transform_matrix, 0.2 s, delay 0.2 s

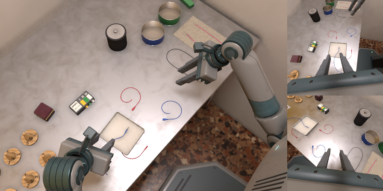R 431 -265 106, 45 21 -87, 43 -90 0, 39. L 490 86 154, 15 -51 -85, -96 -28 0, 39. Camera 263 176 970, 25 -32 -92, -80 -60 -1
right matrix: 0.783 0.427 0.452 0.431 0.369 -0.904 0.215 -0.265 0.500 -0.001 -0.866 0.106; gripper: 0.039
left matrix: 0.237 -0.960 0.151 0.490 -0.813 -0.281 -0.510 0.086 0.532 -0.002 -0.847 0.154; gripper: 0.039

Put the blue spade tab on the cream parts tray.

done
